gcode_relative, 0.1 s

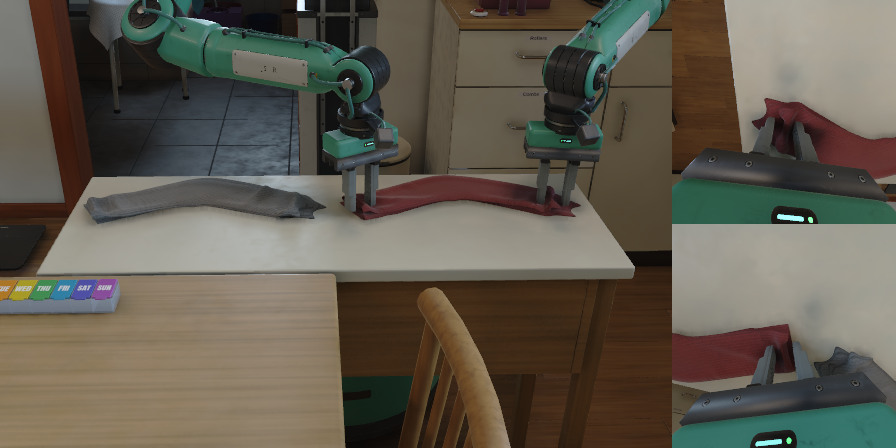R 548 13 821, -2 2 -100, 47 -88 -2, 26. L 540 329 820, 0 -1 -100, -14 -99 1, 28. Base. Camera 1650 -74 1377, -88 4 -48, 4 100 1

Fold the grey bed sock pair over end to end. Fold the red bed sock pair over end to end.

T1 G91 G1 X0.9 Y-2.3 Z-0.1 A0.0 B0.0 C0.0 S36.6
T2 G91 G1 X0.7 Y2.5 Z0.2 A0.0 B0.0 C0.0 S39.5
